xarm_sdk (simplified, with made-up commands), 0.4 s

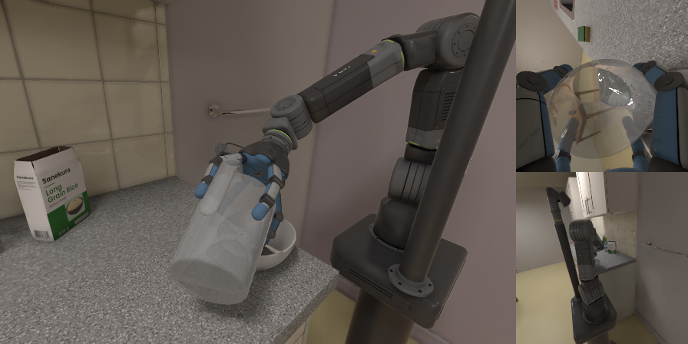R 129 518 1046, -30 81 -50, -45 -58 -68, 108, tips 0 -63 147, 64 -1 147, 0 61 147, -68 0 147. Camera -141 730 1253, 68 -64 -36, -67 -74 6
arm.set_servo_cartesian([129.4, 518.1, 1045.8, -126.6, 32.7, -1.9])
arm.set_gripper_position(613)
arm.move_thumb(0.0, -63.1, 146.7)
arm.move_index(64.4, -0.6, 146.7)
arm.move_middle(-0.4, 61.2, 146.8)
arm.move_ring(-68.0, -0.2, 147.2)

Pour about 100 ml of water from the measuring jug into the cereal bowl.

arm.set_servo_cartesian([131.5, 516.0, 1046.5, -123.3, 34.8, 0.0])
arm.set_gripper_position(528)
arm.move_thumb(-1.0, -43.0, 145.7)
arm.move_index(36.3, -3.2, 145.7)
arm.move_middle(-1.3, 30.3, 142.8)
arm.move_ring(-36.0, -2.0, 145.2)
